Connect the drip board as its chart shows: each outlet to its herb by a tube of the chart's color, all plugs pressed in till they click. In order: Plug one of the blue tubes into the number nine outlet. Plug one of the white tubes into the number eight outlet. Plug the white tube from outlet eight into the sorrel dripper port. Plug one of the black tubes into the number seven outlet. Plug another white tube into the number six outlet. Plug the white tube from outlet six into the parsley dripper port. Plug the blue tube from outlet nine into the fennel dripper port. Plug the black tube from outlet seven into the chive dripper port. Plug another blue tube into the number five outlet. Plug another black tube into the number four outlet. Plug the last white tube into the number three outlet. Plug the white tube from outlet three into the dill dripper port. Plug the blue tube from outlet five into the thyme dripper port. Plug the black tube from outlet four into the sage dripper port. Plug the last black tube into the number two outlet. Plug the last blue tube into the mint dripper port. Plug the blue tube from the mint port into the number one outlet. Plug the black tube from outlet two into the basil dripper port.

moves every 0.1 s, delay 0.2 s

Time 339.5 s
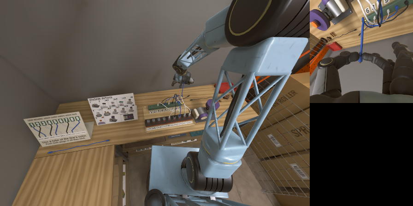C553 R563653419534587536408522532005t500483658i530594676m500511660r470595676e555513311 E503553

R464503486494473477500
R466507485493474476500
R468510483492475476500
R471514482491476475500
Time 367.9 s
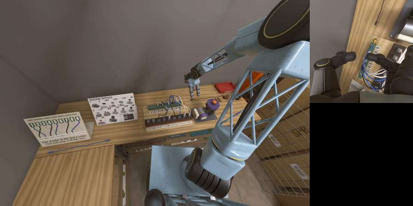C553 R580667429505590544540538417026t500474658i530624657m500523660r470624657e586521319 E503553

R528503518490499505500
R535504523488499506500
R538508524488500507500
R536512523488500507500e537544525
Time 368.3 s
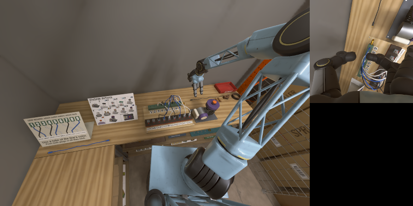C553 R590667434500594533539531413026t500474658i530624657m500523660r470624657e605529322 E503553

R534518523488500507500e529547529
R531527521488500506500
R528534518488500506500
R521540515488500505500
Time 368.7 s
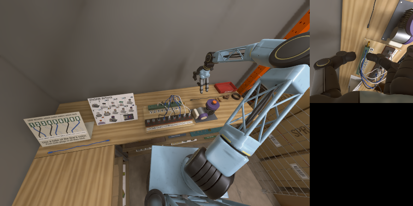C553 R605672444489598515536518409026t500474658i530624657m500523660r470624657e622549332 E503553

R514546511488500505500
R510551508489500505500
R506554505489500504500
R503556503489499504500e493558529
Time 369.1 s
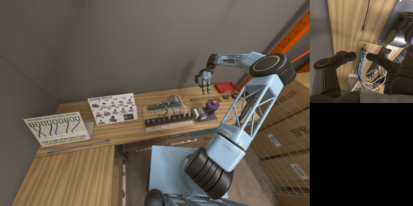C553 R615689450480598496536503407026t500474658i530624657m500523660r470624657e628573347 E503553

R500558502490499503500e489558528
R499558502491500503500e488560523
R499552501494500502500e491554517
R500542500e501544507
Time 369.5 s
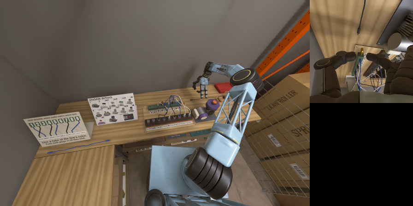C553 R617713451474594479537490408026t500474658i530624657m500523660r470624657e626600360 E503553

R500531500e507533499
R501524499e506526497
R499516500e504517499
R499507500500500500500e501508500
